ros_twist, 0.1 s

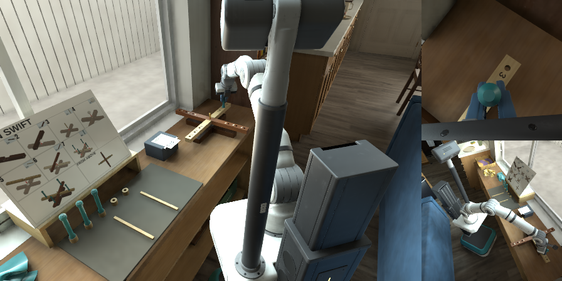R 841 -48 117, 44 -3 -90, -6 -100 0, 13. Base. Camera -459 363 773, 80 -20 -57, -25 -97 -1

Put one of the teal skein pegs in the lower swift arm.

twist: {linear: {x: 0.000, y: 0.000, z: 0.000}, angular: {x: 0.00, y: 0.00, z: 0.00}}
gripper: {position: 0.038}
cmd_vel: {linear: {x: 0.000, y: 0.000}, angular: {z: 0.00}}
